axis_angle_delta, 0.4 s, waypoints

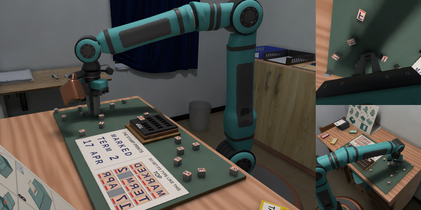R 503 -377 33, 0 0 -100, -19 98 0, 16. Camera 1077 360 404, -74 -57 -36, -61 79 0

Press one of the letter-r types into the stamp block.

position: -0.1 0.6 2.8; rotation: 0.04 0.05 1.00 2.0; gripper: 0.0
